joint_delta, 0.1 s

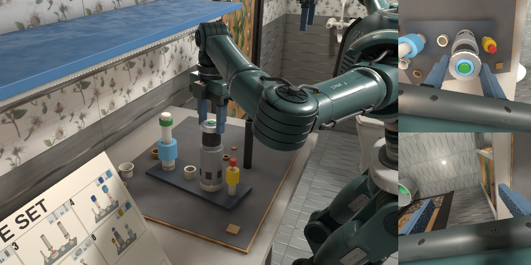R joints 139 70 -101 120 -57 111 -125, 308 -298 1190, 0 0 -100, 0 100 0, 110. L joints 90 69 -77 116 -84 101 -66, 394 309 1051, 1 0 -100, -92 40 -1, 53. Torso joints 414. Base. Camera 68 1016 1427, 40 -79 -46, -89 -45 -1

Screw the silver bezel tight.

R500496500497501501500500 L503504478502498486350491 T499
